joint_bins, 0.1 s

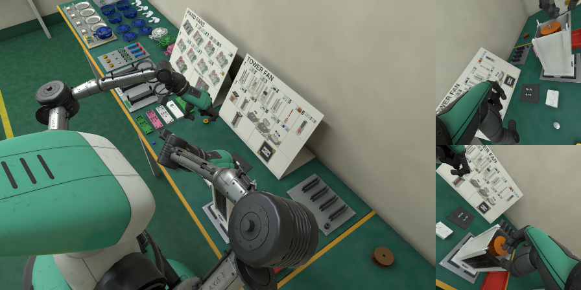R joints 144 12 -111 121 92 -82 106, 378 8 265, 1 -21 -98, 99 -12 4, 16, tips 15 31 124, 24 62 125, 6 62 125, -10 40 61, -22 40 55. L joints 89 74 -77 106 102 -61 -22, 503 261 213, 1 0 -100, -64 77 -1, 30, tips 16 -15 108, 16 -77 108, 6 -44 74, -10 -40 66, -21 -39 60. Torso joints 245. Base. Camera 102 -333 985, 38 48 -79, 76 -65 -4

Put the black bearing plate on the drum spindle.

131 146 123 138 122 131 120 50 128 128 128 128 128 128 128 128 128 128 127 129 128 129 129 123 118 126 120 131 130 112 73 128 125 127 128 132 126 128 128 127 128 127 127 128 128 128 129 128 128 128
